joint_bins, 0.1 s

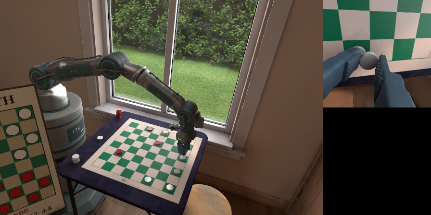R joints 2 67 52 14 58 11, 786 19 761, 7 21 -98, 35 91 22, 28. Torso joints 104. Base. Camera 856 -853 1484, -21 84 -50, 96 28 7

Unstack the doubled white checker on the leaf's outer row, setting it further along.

122 131 122 123 130 141 54 128 128 128 128
